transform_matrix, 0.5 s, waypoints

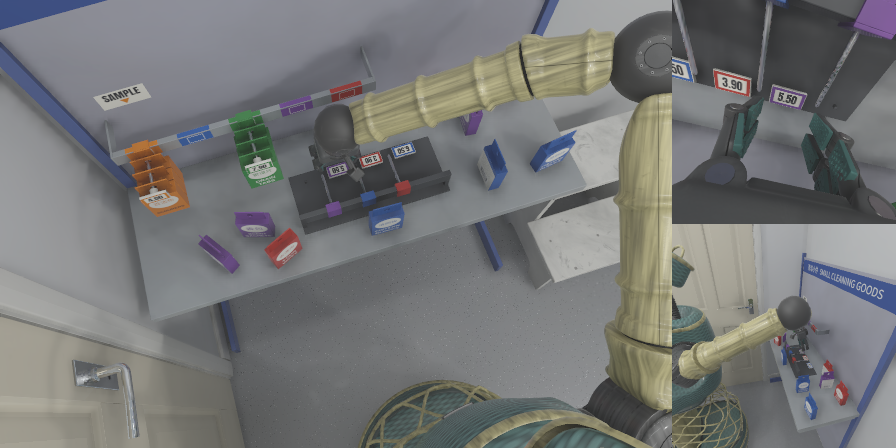R 770 -34 72, 29 -4 -96, 17 98 1, 62. Camera 257 143 1115, 33 -10 -94, -43 -90 -5
matrix: -0.942 0.174 0.287 0.770 0.168 0.985 -0.043 -0.034 -0.290 0.007 -0.957 0.072; gripper: 0.062

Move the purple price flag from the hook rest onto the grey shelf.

matrix: -0.950 0.150 0.274 0.772 0.145 0.989 -0.038 -0.035 -0.277 0.004 -0.961 0.071
